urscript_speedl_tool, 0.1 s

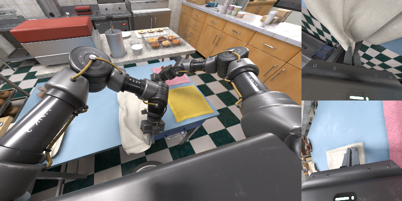R -10 541 596, -64 71 28, 77 60 24, 3. L -4 544 157, -15 83 -54, 90 34 27, 3. Base. Head -14 52. Camera 1412, 0 78 62, 100 0 0

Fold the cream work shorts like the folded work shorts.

speedl(in_tool([-0.004, -0.008, 0.006, 0.00, 0.00, 0.00]), a=5) # right
rq_move(249) # right
speedl(in_tool([0.007, -0.023, 0.006, 0.00, 0.00, 0.00]), a=5) # left
rq_move(255) # left
set_base([0.000, 0.000, 0.00])
set_head([0.00, 0.00])
